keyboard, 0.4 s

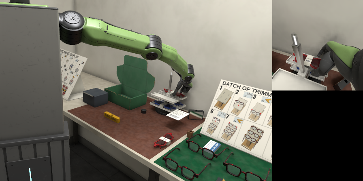R 285 456 1270, -32 90 29, 68 0 73, 38, tips 15 11 124, 15 83 125, 6 44 74, -10 40 66. Base. Camera 578, 2 34 94, 100 -7 0

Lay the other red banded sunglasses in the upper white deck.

> d1 r30 w1
